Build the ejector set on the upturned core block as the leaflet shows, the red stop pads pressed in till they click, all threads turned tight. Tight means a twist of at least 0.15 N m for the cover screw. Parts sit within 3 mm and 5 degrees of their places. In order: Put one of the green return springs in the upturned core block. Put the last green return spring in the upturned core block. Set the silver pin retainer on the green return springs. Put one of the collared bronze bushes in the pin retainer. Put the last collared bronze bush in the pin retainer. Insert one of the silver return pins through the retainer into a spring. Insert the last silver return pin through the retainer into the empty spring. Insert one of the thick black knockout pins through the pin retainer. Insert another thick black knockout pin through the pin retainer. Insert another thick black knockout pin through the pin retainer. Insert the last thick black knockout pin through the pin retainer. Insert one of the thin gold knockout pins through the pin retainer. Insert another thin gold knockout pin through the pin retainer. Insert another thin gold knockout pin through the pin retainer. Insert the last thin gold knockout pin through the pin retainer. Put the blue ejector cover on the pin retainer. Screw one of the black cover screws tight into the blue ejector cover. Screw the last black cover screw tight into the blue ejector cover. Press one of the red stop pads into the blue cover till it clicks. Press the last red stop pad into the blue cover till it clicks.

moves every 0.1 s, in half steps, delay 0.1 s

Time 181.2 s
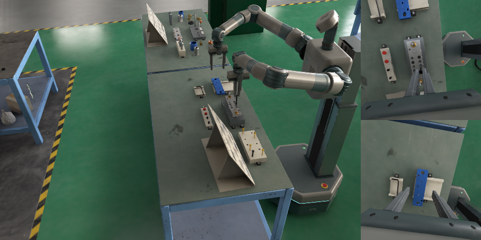C539 R552798766500600500599500514076e619718816 L575795674500600500599500513012e608714597

L502502499
L500508500
L500516500
L500522500
L502530499
L503538497
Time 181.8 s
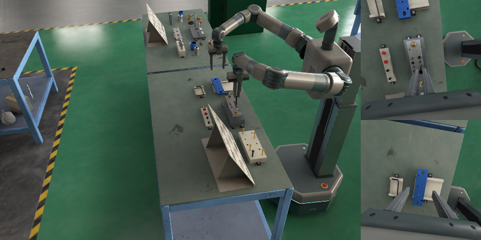C539 R552798766500600500599500514076e619718816 L574797675500600500599500513012e608716597

L503548497
L503556497
L502558499
L502556499
L503544497
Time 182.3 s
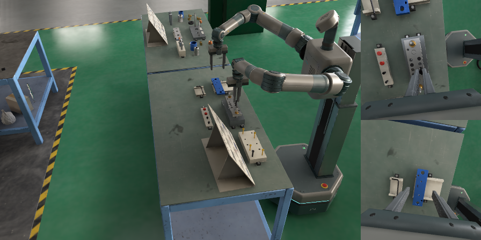C539 R552798766500600500599500514076e619718816 L574807675500600500599500513012e606721597

L503532497
hold
hold
hold
hold
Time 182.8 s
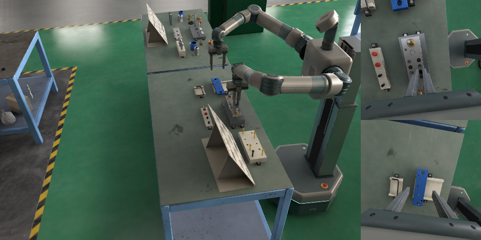C539 R552798766500600500599500514076e619718816 L574813675500600500599500513012e605725597

L503478495500500500514
L504458486
L507436457
L511428424e534460436
L513426387e549460407
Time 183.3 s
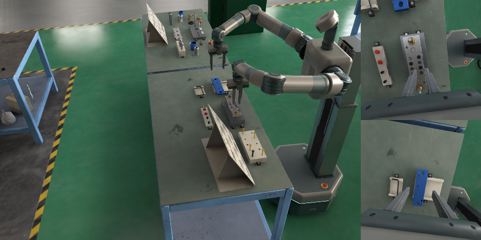C539 R552798766500600500599500514076e619718816 L575807671500600500599500513026e606723595

L515428362e561466388
L519436345e571478377
L519444340e578488376
L520454334e583496379
L520462334e587504384
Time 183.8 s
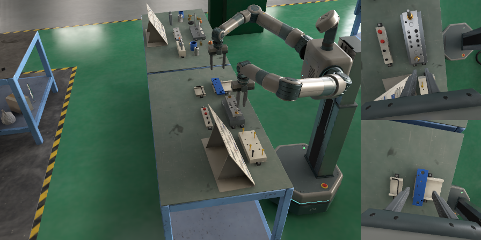C539 R552798766500600500599500514076e619718816 L577794643500600501599500513026e619716573

L521470330e590512390
L521478330e592518396
L520490328e591526404
L520500328e591532413
L520514331e590536421
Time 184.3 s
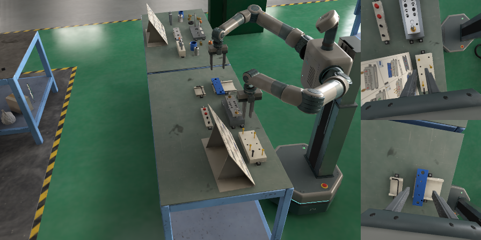C539 R552798766500600500599500514076e619718816 L581790610500600501599500513026e638718549

L518528335
L517552347
L516574364
L513590393
L511598424
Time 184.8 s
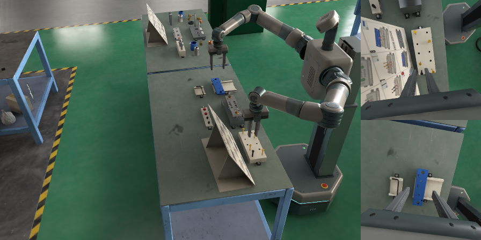C539 R552798766500600500599500514076e619718816 L584798579500600501599500513026e656727535

L507590457
L504578478e499528496
L503558492e493516501
L503538497498500501500
L503520500
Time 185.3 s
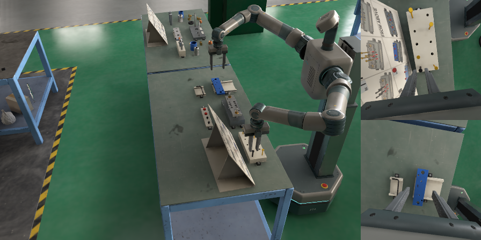C539 R552798766500600500599500514076e619718816 L585815571501600500599499513026e660735531

hold
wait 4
L501498502
L500498503
hold
hold
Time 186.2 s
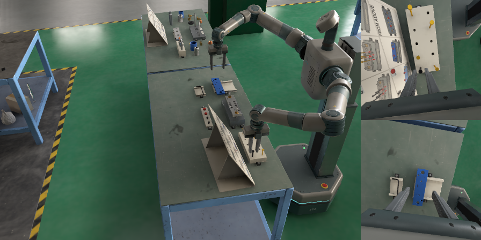C539 R552798766500600500599500514076e619718816 L585817571500600500599500513026e660736531

hold
hold
L503498503500500500474
hold
hold
L503498500
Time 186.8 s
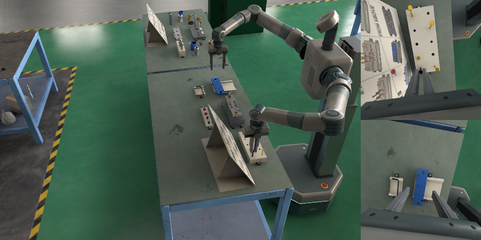C539 R552798766500600500599500514076e619718816 L585817571500600500599500513012e659736531

L503486500
L503464500
L501438502
L501416507
L497398527
L492384555e470446526
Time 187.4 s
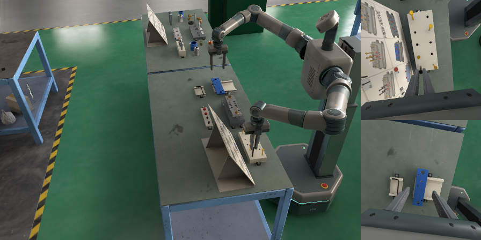C539 R552798766500600500599500514076e619718816 L585809571500600500599500513012e660733531

L485384590e448440540
L482394619e431434555
L479412640e418438567
L477430653e411440578
L476446661e406448587
